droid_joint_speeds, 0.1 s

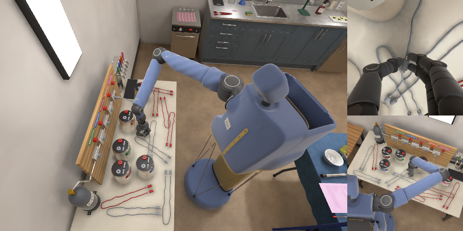R joints 83 60 -120 107 -56 -13 -63, 606 -438 45, 0 1 -100, -96 -27 0, 9, tips 0 -16 176, 15 15 178, -15 17 178. Torso joints 818. Base. Camera 657 349 1460, -21 -53 -82, -95 29 6

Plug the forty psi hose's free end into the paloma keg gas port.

[0.02, 0.02, 0.03, 0.02, -0.04, 0.02, 0.00, 1.00, 0.000, 0.000, 0.000, 0.000, 0.000, 0.000, 0.000, 0.000, 0.000, -0.001, 0.000, 0.000, 0.00]
